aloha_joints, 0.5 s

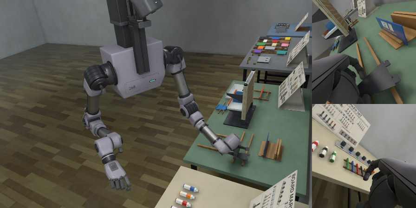R joints -32 8 132 -1 -48 -1, 351 -303 225, 27 -12 -96, 96 12 25, 30, tips 16 16 108, 24 77 110, 5 43 74, -11 40 66, -27 38 59. L joints 8 7 61 -25 -92 128, 347 441 29, -2 3 -100, 59 -81 -4, 19, tips 16 -22 109, 23 -69 109, 5 -44 67, -12 -41 60, -27 -39 54. Torso joints 572. Base. Camera 1147 -489 1095, -78 40 -49, 51 85 -10
[0.134, 0.127, 1.064, -0.429, -1.603, 2.230, 0.20, 0.016, -0.022, 0.109, 0.023, -0.069, 0.109, 0.005, -0.044, 0.067, -0.012, -0.041, 0.060, -0.027, -0.039, 0.054, -0.552, 0.141, 2.299, -0.009, -0.836, -0.017, 0.31, 0.016, 0.016, 0.108, 0.024, 0.077, 0.110, 0.005, 0.043, 0.074, -0.011, 0.040, 0.066, -0.027, 0.038, 0.059, 0.572, 0.000, 0.000, 0.000]

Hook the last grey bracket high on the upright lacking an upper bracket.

[0.098, 0.177, 1.180, -0.335, -1.642, 2.160, 0.05, 0.016, -0.025, 0.108, 0.023, -0.066, 0.109, 0.005, -0.044, 0.067, -0.011, -0.041, 0.060, -0.027, -0.038, 0.054, -0.552, 0.137, 2.299, -0.010, -0.836, -0.021, 0.31, 0.015, 0.015, 0.108, 0.024, 0.077, 0.110, 0.005, 0.043, 0.074, -0.011, 0.040, 0.065, -0.027, 0.038, 0.059, 0.572, 0.000, 0.000, 0.000]
